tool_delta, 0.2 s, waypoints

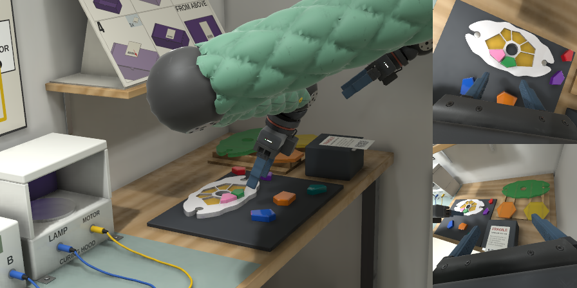R 300 390 1699, -80 59 5, 15 11 98, 110. L 68 510 1440, -37 92 14, 37 1 93, 66. Camera 578, -1 29 96, 100 4 0

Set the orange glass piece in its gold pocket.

R500500500 L491504496492500517500
